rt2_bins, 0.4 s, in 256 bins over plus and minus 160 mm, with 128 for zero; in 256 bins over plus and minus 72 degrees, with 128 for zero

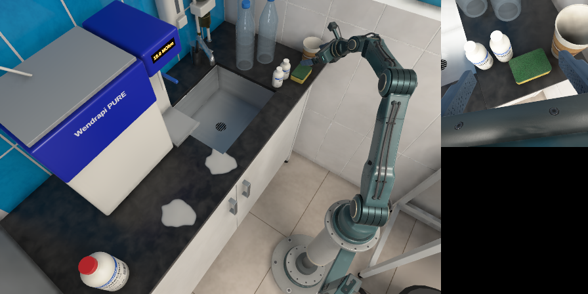R 440 -497 1072, 70 -19 -69, -20 -98 7, 110. Camera 148 461 1905, 35 -39 -85, -80 -60 -6

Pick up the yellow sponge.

0 128 112 106 133 127 125 0
